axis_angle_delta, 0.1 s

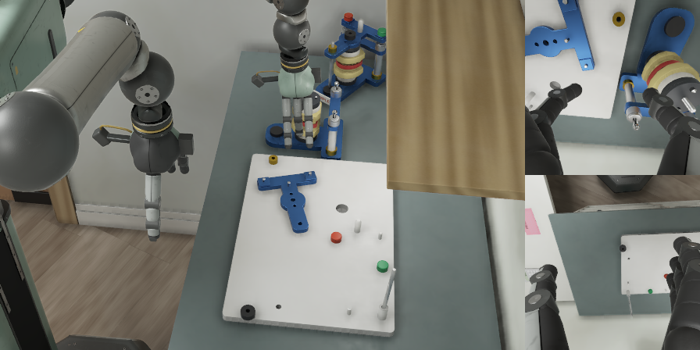R 350 -134 378, 0 0 -100, 0 100 0, 126, tips 0 -75 145, 23 74 147, 0 74 147, -23 74 147. L 555 344 163, 10 2 -99, -4 100 1, 70, tips 0 45 145, 23 -102 129, 0 -43 146, -23 -101 130. Base. Camera 585 -939 1223, -6 72 -70, 100 9 0

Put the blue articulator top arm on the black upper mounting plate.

right position: 0.0 0.0 0.0; rotation: 0.56 -0.83 0.08 0.1
left position: -0.2 -2.2 -0.5; rotation: 0.00 0.05 1.00 22.0; gripper: 7.0; thumb: 0.0 0.0 0.0; index: 0.0 0.0 0.0; middle: 0.0 0.0 0.0; ring: 0.0 -0.2 -0.1
base: 0.0 0.0 0.0
